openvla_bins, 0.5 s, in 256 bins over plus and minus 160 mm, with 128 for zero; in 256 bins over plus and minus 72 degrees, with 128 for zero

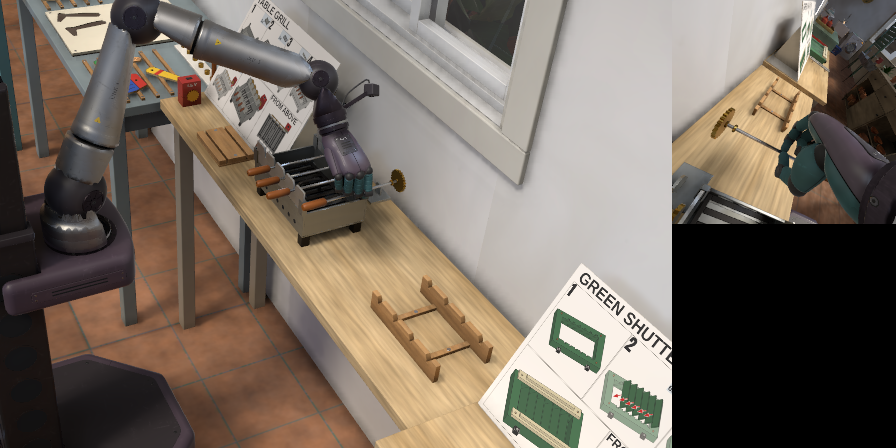R 40 -54 1780, 3 77 64, 48 55 -68, 0, tips 17 38 106, 19 53 108, 6 45 65, -10 42 58, -22 41 52. Base. Camera 1171, 8 -80 -59

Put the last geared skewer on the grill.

80 69 181 128 128 128 1 128 128 128 128 128 128 128 128 128 128 128 128 128 128 128 128 128 128
